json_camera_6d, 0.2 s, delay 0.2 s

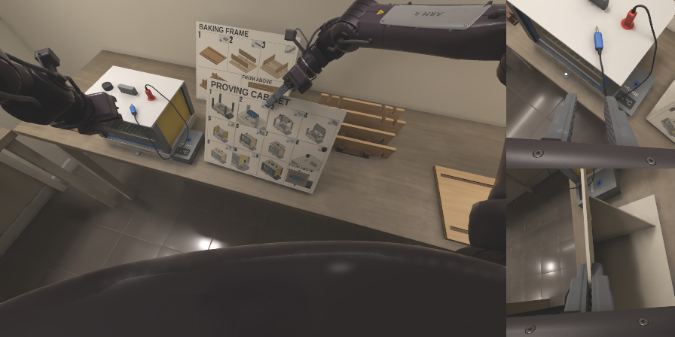R 55 -201 608, -67 51 53, 29 -49 83, 3. L -356 -123 511, -17 -7 98, 96 -26 15, 30. Base. Head -6 60. Camera 688, 0 -49 -87
{"right": {"position": [0.055, -0.201, 0.608], "rotation": [-0.683, -0.708, -0.180, 0.285, -0.485, 0.827], "gripper": 0.003}, "left": {"position": [-0.356, -0.123, 0.511], "rotation": [-0.241, -0.964, -0.111, 0.956, -0.255, 0.147], "gripper": 0.030}, "base": [0.000, 0.000, 0.000], "head": [-0.100, 1.050]}

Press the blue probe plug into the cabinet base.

{"right": {"position": [0.055, -0.197, 0.615], "rotation": [-0.682, -0.709, -0.181, 0.283, -0.484, 0.828], "gripper": 0.000}, "left": {"position": [-0.356, -0.122, 0.510], "rotation": [-0.240, -0.964, -0.111, 0.956, -0.255, 0.147], "gripper": 0.030}, "base": [0.000, 0.000, 0.000], "head": [-0.099, 1.050]}
